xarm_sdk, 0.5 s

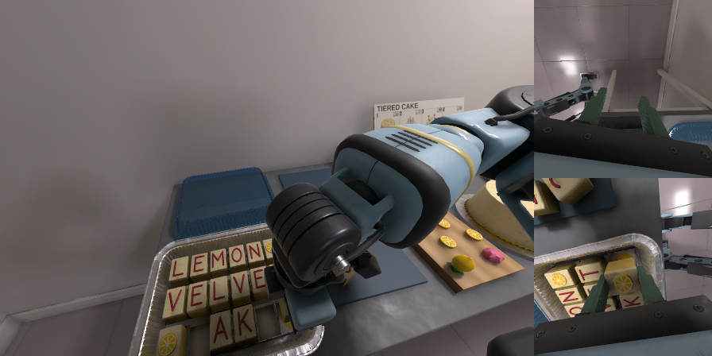R 322 -78 95, 1 0 -100, -100 -6 -1, 43. L 354 382 159, 1 -1 -100, 98 -19 1, 50. Base. Head -10 38. Camera 221 -16 453, 77 -14 -62, -18 -98 0
right.set_servo_cartesian([322.3, -78.1, 95.1, -179.3, -0.3, -86.8])
right.set_gripper_position(333)
left.set_servo_cartesian([353.7, 382.1, 159.0, 179.5, 0.2, 78.9])
left.set_gripper_position(385)
base.move(0.0, 0.0, 0.0)
head.move(-10.5, 38.3)

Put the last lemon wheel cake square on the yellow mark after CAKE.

right.set_servo_cartesian([321.7, -77.2, 71.8, -179.8, 0.0, -87.3])
right.set_gripper_position(327)
left.set_servo_cartesian([353.5, 382.0, 158.8, 179.5, 0.2, 78.9])
